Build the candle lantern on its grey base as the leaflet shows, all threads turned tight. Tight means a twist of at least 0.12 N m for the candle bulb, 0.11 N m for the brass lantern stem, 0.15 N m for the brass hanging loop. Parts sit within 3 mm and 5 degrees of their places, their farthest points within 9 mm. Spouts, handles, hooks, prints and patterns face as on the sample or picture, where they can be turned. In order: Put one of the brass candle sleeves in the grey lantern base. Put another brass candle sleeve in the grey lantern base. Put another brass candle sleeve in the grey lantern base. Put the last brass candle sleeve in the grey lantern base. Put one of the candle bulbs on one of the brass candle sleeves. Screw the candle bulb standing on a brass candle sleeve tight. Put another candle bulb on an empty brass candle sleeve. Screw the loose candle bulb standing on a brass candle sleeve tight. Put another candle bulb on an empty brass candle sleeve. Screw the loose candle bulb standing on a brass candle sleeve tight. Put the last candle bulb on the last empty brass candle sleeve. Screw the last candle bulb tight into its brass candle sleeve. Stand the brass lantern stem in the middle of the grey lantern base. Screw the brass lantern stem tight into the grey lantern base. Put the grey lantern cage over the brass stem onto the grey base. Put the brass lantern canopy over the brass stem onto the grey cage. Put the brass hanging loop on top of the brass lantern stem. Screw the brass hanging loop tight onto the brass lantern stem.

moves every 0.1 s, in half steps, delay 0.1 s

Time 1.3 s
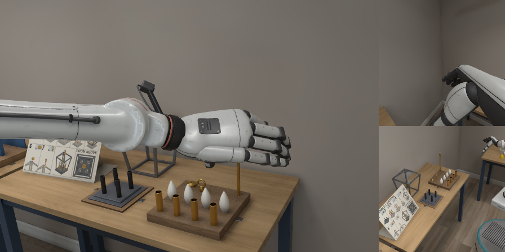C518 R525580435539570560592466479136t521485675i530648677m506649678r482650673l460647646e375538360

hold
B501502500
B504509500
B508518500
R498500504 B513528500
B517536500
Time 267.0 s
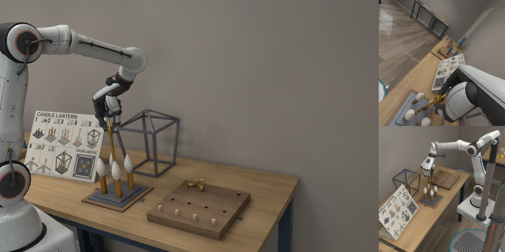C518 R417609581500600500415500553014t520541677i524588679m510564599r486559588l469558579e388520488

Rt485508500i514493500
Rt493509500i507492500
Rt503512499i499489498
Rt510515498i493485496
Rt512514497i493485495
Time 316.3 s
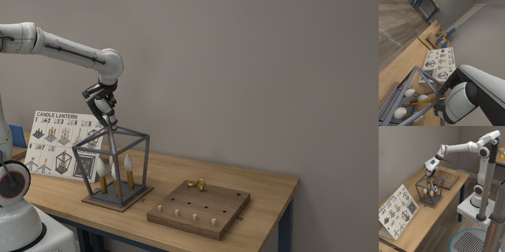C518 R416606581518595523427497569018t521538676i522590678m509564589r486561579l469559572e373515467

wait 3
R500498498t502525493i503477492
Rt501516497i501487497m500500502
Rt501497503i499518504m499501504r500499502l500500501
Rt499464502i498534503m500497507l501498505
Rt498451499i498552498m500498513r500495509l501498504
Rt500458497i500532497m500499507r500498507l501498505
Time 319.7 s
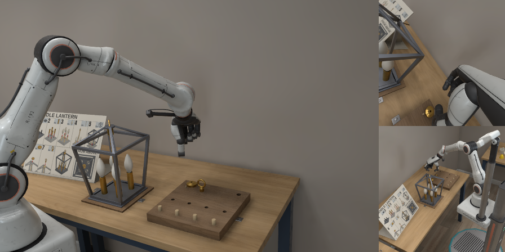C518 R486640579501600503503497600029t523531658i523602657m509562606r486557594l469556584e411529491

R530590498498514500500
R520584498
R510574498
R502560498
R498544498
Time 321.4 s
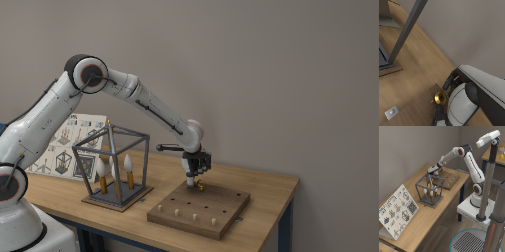C518 R492672580500600501511499599029t523532656i523602657m509562606r486557594l469556584e426544500

R498510498
hold
R498500498500502500500
hold
R500500498500500500500
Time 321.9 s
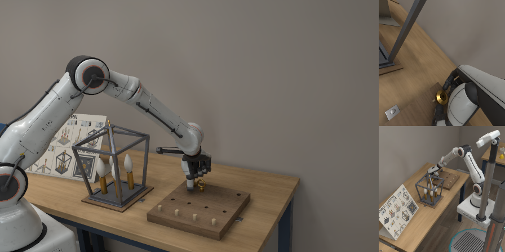C518 R492674579500600502512498599029t523532656i523602657m509562606r486557594l469556584e426545501

hold
Rt500499500
R498502498i500499500
hold
R498502498
hold
hold
R498504498
hold
Ri500500501
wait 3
Rt500503499i500497499
Rt501505499i501496499
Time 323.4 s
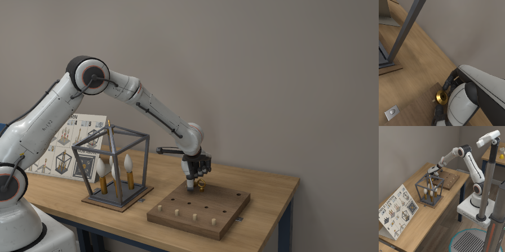C518 R492674580500600502512498599029t523531655i523601657m509562606r486557594l469556584e427545501

R498502498
Rt501505500i501495500
R498502498t500505500
Rt500504500i500496501
Rt500499500i499500500
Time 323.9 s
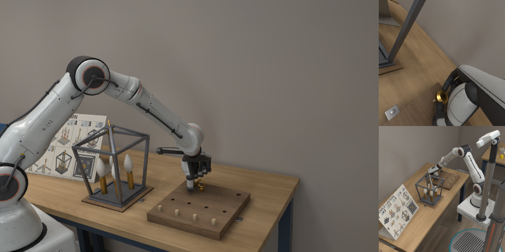C518 R492674580500600502512498599020t524538655i524596656m509562606r486557594l469556584e427545501

R498504498t500501499i500498499m500500497r500500498l501500498
Rt501502499i501497499m500499495r500500496l501501496
Rr500500496
Rt501504500i501496500m500500495r500500496l501501496
Rm500500495r500500496l501501497
Rt500504499r500500496l501501497
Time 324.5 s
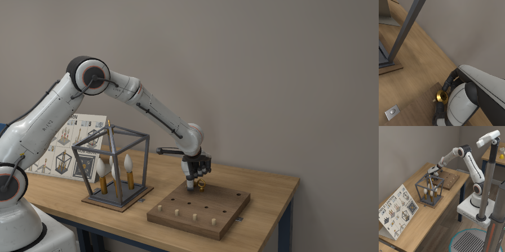C518 R492674580500600502512498599019t524538654i525595655m509561600r486557589l470557580e427545501

Ri500496499m500500496r500501496l500501497
Rm500500496r500501496l500501497
hold
Rt501504499m500501496r499501496l500501497
R500496498
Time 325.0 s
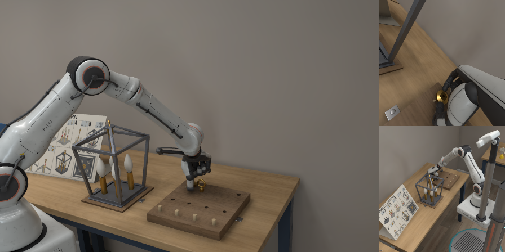C518 R492674580500600502512498599019t523538654i524594655m509561593r486558583l470558575e427545501

R500490498
R500478498m500502498r500502498l500500499
R498462498
R496446498
R494432500
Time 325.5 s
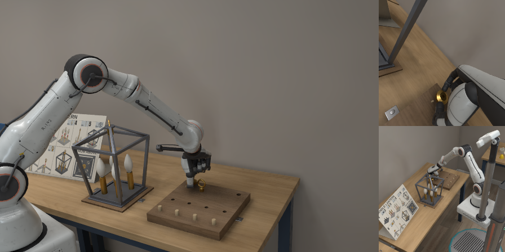C518 R492668579500600502512498599020t524538654i524594656m509564589r486560580l469559573e424541499

R488420500
R476410500
R464406501
R458406501
R454406499500502502500
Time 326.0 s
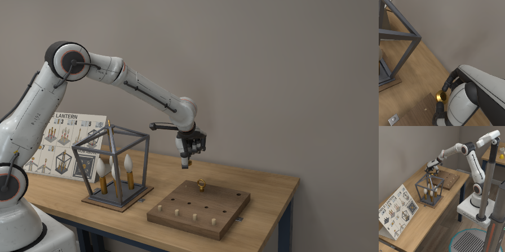C518 R487648580501600502512498599020t524538654i524594656m509564589r486560580l469559573e415532494

R450406499
R450406501
R452404501
R450408501498502502500
R446406501
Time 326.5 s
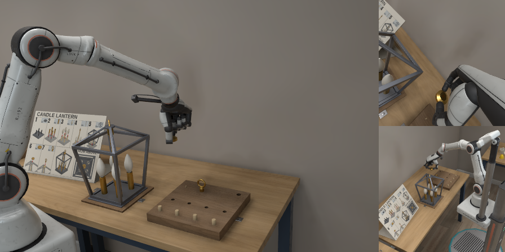C518 R473620580501600502513498599020t524538654i524594656m509564589r486560580l469559573e395521484

R442410501
R432420501500500500500
R422432501500502502500
R412446499500502502500
R402460499
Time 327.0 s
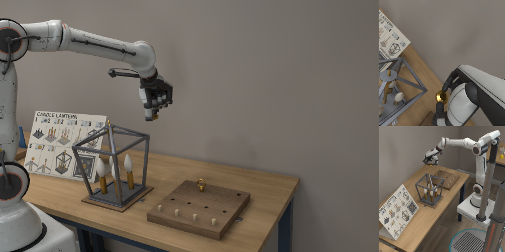C518 R457601580501600502515497599020t524538654i524594656m509564589r486560580l469559573e383516476

R398478502
R398488502500500502500
R408496501500502502500
R416498499
R430500499
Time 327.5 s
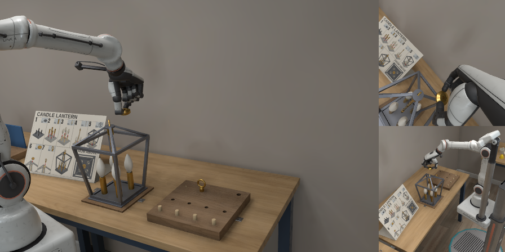C518 R431595581501600503517497599019t524539654i524593656m509564589r486560580l469559573e369515463

R446502501
R466512501500500502500
R482518498
R494512498
hold
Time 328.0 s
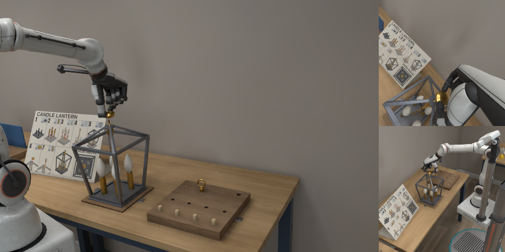C518 R418597581501600502517497598019t524539654i524593656m509564589r486560580l469559573e366515457

hold
hold
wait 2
R502500500
hold
hold
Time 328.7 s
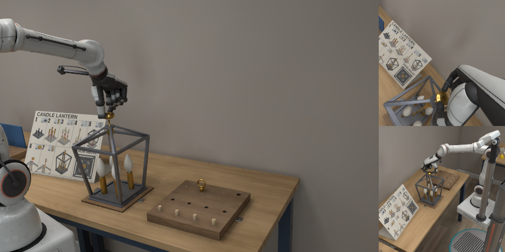C518 R418598581501600502517497599019t524539654i524593656m509564589r486560580l469559573e367515458

hold
R498500500490500502500
R498504500480500504500
R498506502476500504500
R498504502478500504500
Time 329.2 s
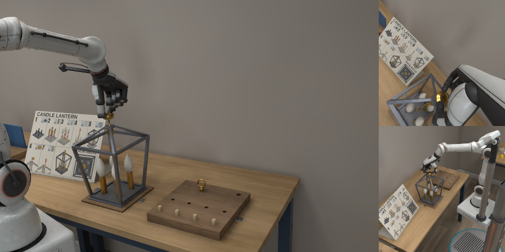C518 R417599581499600493517507598019t524539654i524593656m509564589r486560580l469559573e369515461

R498502502486500502500
hold
hold
hold
hold
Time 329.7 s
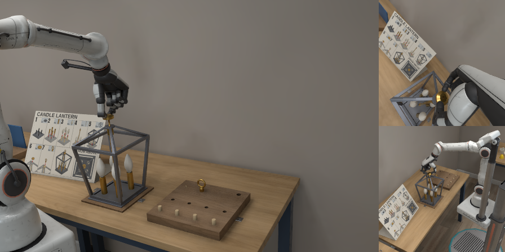C518 R417599581497599485517516597019t524539654i524593656m509564589r486560580l469559573e372515467

R500502498
R500508496
R500510496
R500510498
R500510498
R500510498
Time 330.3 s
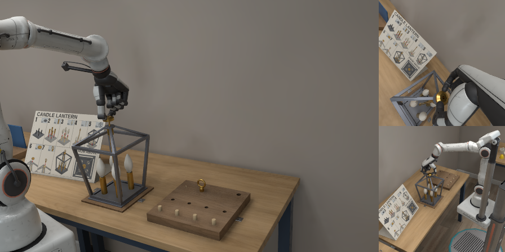C518 R417602581497599485517516597019t524539654i524593656m509564589r486560580l469559573e372515467

R500510498
R500510498
R500510498
R500510498
R500510498
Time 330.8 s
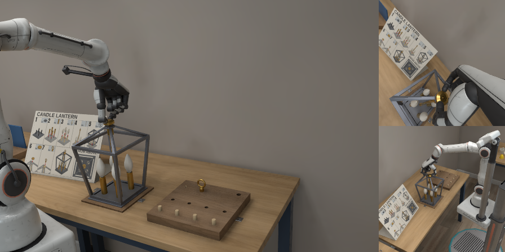C518 R417605581497599485517516597019t524539654i524593656m509564589r486560580l469559573e372515467

R500508498
R500504496
hold
hold
R500492498
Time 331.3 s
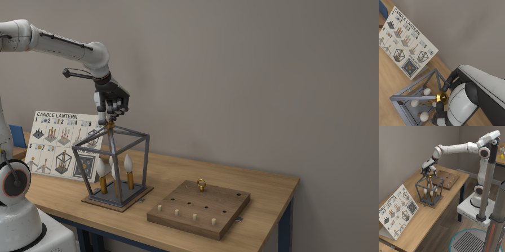C518 R417607581497599485517516597019t524539654i524593656m509564589r486560580l469559573e372515468

R500484498t500501500i500499500
R500468498t500499500i500501500
R500456498t500498500i500502500
R500450498t500496500i500504500m500499503r500499502l500499502
R500450498t499493502i499508502m500499508r500496504l500500504
